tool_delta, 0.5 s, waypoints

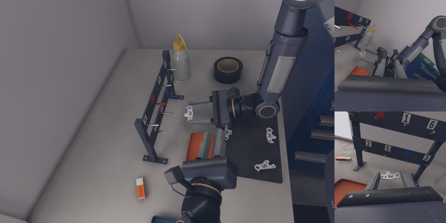R -2 554 429, -97 21 13, 7 -28 96, 58. L 45 437 260, 28 7 96, 82 -54 -20, 26. Camera 631, -12 78 62, 99 15 0

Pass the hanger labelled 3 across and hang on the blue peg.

R534482461539532458494 L484487518500500501500
